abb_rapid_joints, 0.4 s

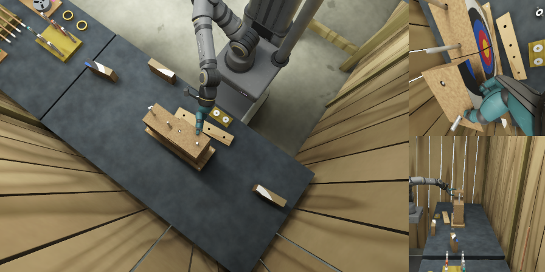R joints 87 49 113 127 -73 33 -146, 513 88 289, 89 46 0, 2 -3 -100, 28, tips 13 18 105, 17 59 106, 3 59 106. Torso joints 495. Base. Camera 665 227 1296, -16 -11 -98, -60 80 0
MoveAbsJ [87.1,48.7,113.1,126.6,-72.9,32.5,-146.4], vmax, fine, tool0;
g_MoveTo 28.1;
Set_thumb [13.1,17.9,104.5];
Set_index [17.3,58.6,105.5];
Set_middle [3.3,58.6,105.5];
Set_torso [494.6];
Set_base [0.0,0.0,0.0];

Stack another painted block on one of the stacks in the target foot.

MoveAbsJ [87.2,47.2,110.6,128.6,-76.0,29.1,-143.5], vmax, fine, tool0;
g_MoveTo 13.2;
Set_thumb [12.9,36.9,99.6];
Set_index [17.0,45.7,102.2];
Set_middle [3.6,51.1,103.2];
Set_base [0.1,-0.1,0.0];
